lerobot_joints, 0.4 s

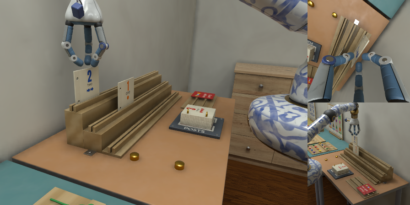R joints -17 58 16 35 -14 88 26, 646 231 217, 0 0 -100, 100 -1 0, 21, tips 0 -21 145, 15 9 145, -14 9 145. Torso joints 499. Base. Camera 277 701 301, 34 -89 -31, -93 -37 5
{"j1.pos": -16.5, "j2.pos": 58.4, "j3.pos": 16.4, "j4.pos": 34.9, "j5.pos": -13.8, "j6.pos": 87.5, "j7.pos": 26.3, "grip.pos": 15, "thumb_x.pos": 0.0, "thumb_y.pos": -21.4, "thumb_z.pos": 145.4, "index_x.pos": 14.9, "index_y.pos": 8.7, "index_z.pos": 144.7, "middle_x.pos": -14.2, "middle_y.pos": 8.5, "middle_z.pos": 145.0, "t1.pos": 498.6, "forward.pos": 0.0, "left.pos": 0.0, "turn_left.pos": 0.0}

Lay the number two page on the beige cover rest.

{"j1.pos": -16.3, "j2.pos": 59.1, "j3.pos": 16.2, "j4.pos": 37.6, "j5.pos": -13.8, "j6.pos": 83.6, "j7.pos": 26.5, "grip.pos": 14, "thumb_x.pos": 0.0, "thumb_y.pos": -18.9, "thumb_z.pos": 146.5, "index_x.pos": 15.2, "index_y.pos": 8.3, "index_z.pos": 146.5, "middle_x.pos": -13.9, "middle_y.pos": 8.7, "middle_z.pos": 145.6, "t1.pos": 498.5, "forward.pos": 0.0, "left.pos": -0.2, "turn_left.pos": 0.0}
